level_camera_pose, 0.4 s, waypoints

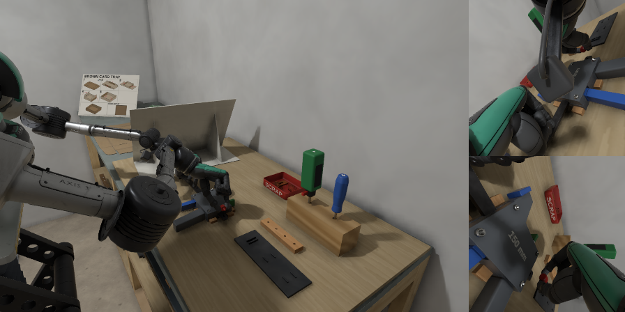R -32 442 654, 34 77 -53, 85 0 53, 4, tips 16 32 124, 16 58 126, 7 45 63, -10 43 56, -22 42 51. L -130 466 819, 27 96 -3, -96 27 10, 0, tips 21 -44 80, 19 -40 121, 7 -43 74, -10 -40 66, -23 -38 59. Base. Camera 508, 0 40 92, 100 0 0
R492610414534577447585500553004t500500500i500500500m500500500r500500500l500500500 L468617455527596497404527510000t500500500i500500500m500500500r500500500l500500500 B500500500

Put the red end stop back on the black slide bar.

R493610413533580450585498552000t502512497i502487496 Lt500500501i500501499
